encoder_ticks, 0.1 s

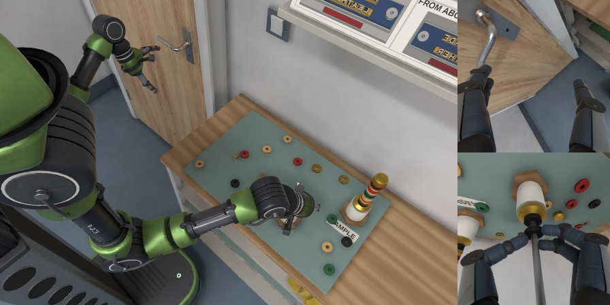R joints 33 -7 115 0 -61 -138, 483 -407 937, 42 25 -87, -45 89 4, 15, tips 0 -16 128, 12 19 131, -12 12 128. L joints 9 0 120 18 -116 28, 530 258 997, 64 10 -76, -61 -53 -59, 126, tips 0 75 145, 12 -74 147, -12 -74 147. Torso joints 702. Base. Camera 80 -552 1775, 39 39 -83, 68 -73 -2
2421,1966,3354,2053,1350,478,15,0,-16,128,12,19,131,-12,12,128,2146,2047,3418,2251,734,2368,126,0,75,145,12,-74,147,-12,-74,147,702,0,0,2048

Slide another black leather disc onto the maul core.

2418,1961,3328,2049,1384,481,0,0,-9,125,12,11,128,-12,10,128,2146,2047,3418,2252,733,2368,126,0,75,145,12,-74,147,-12,-74,147,702,0,0,2048
